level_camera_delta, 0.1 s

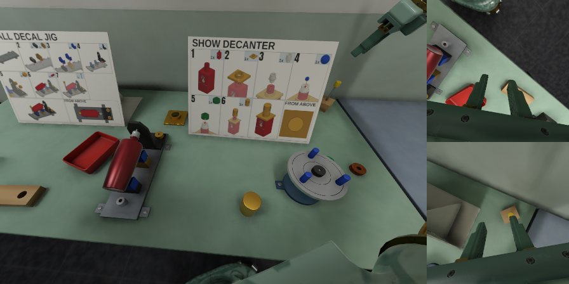R 452 176 510, -21 92 33, 85 1 53, 40. L -383 223 73, 0 100 0, -92 0 -38, 34. Base. Camera 1209, 0 77 64, 100 0 0

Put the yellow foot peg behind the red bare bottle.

R518539513503499500500 L500500500 B500500500
